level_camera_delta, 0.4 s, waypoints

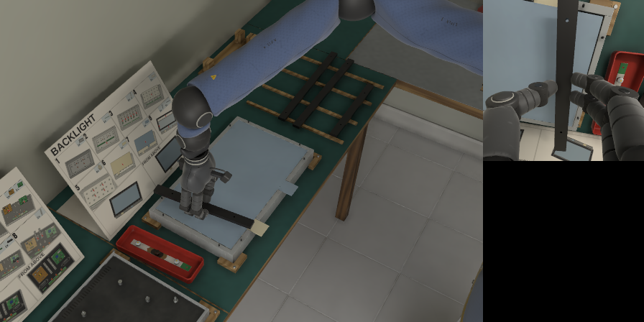R -97 1195 954, 3 100 5, -43 6 -90, 18, tips 0 -21 176, 15 19 178, -15 20 177. Base. Camera 1304, 0 74 68, 100 0 0

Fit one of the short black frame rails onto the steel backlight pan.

R468523462500513501485t500525489i500479491m500482493 B500500500
